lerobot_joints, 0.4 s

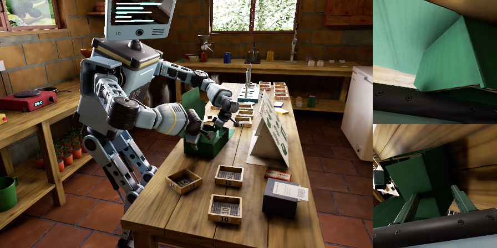R joints 102 54 -99 107 -72 44 47, 462 -147 849, 0 64 -77, -17 -76 -63, 68. L joints 98 12 -97 57 99 -95 -142, 495 107 778, -47 7 -88, -14 -99 0, 2. Torso joints 422. Base. Camera 713 -1303 1406, -24 90 -37, 97 25 -2
{"right_j1.pos": 102.2, "right_j2.pos": 53.9, "right_j3.pos": -99.2, "right_j4.pos": 106.5, "right_j5.pos": -71.5, "right_j6.pos": 44.0, "right_j7.pos": 47.5, "right_grip.pos": 62, "left_j1.pos": 98.4, "left_j2.pos": 11.6, "left_j3.pos": -97.2, "left_j4.pos": 57.4, "left_j5.pos": 99.2, "left_j6.pos": -94.8, "left_j7.pos": -142.0, "left_grip.pos": 2, "t1.pos": 422.3, "forward.pos": 0.0, "left.pos": 0.0, "turn_left.pos": 0.0}

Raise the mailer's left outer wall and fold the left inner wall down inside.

{"right_j1.pos": 108.9, "right_j2.pos": 42.5, "right_j3.pos": -104.6, "right_j4.pos": 103.8, "right_j5.pos": -80.9, "right_j6.pos": 52.0, "right_j7.pos": 65.3, "right_grip.pos": 56, "left_j1.pos": 97.6, "left_j2.pos": 10.3, "left_j3.pos": -97.7, "left_j4.pos": 54.6, "left_j5.pos": 99.4, "left_j6.pos": -95.4, "left_j7.pos": -142.8, "left_grip.pos": 0, "t1.pos": 421.8, "forward.pos": -0.1, "left.pos": 0.1, "turn_left.pos": 0.0}
